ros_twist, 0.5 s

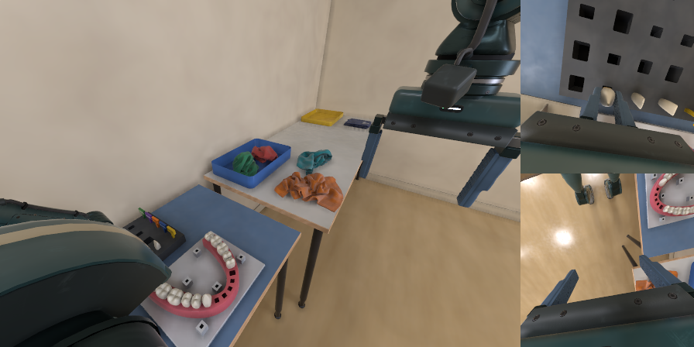R 417 6 493, 0 0 -100, 0 100 0, 110. L 137 622 78, -2 17 -99, 100 6 -1, 24. Base. Camera 103 52 646, 70 49 -52, 58 -82 0

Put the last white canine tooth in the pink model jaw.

right_twist: {linear: {x: 0.000, y: 0.000, z: 0.000}, angular: {x: 0.00, y: 0.00, z: 0.00}}
right_gripper: {position: 0.110}
left_twist: {linear: {x: 0.054, y: -0.021, z: 0.130}, angular: {x: 0.01, y: 0.00, z: -0.23}}
left_gripper: {position: 0.020}
cmd_vel: {linear: {x: 0.000, y: 0.000}, angular: {z: 0.000}}
